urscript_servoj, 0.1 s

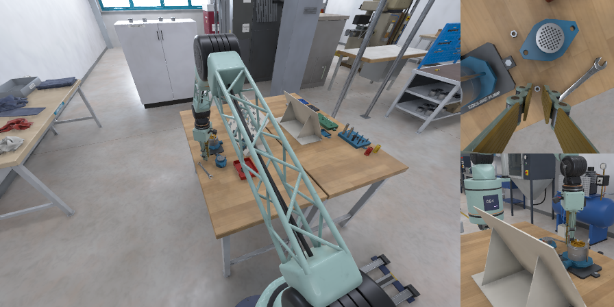R joints -2 61 79 0 39 -54, 953 37 45, 0 0 -100, -83 56 0, 22. Torso joints 281. Camera 59 182 858, 70 -25 -66, -34 -94 0
servoj([-0.0396, 1.0731, 1.3861, 0.0027, 0.6820, -0.9348])
rq_move(223)
set_torso([0.281])

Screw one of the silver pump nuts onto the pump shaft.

servoj([-0.0395, 1.0891, 1.3849, 0.0028, 0.6673, -0.9347])
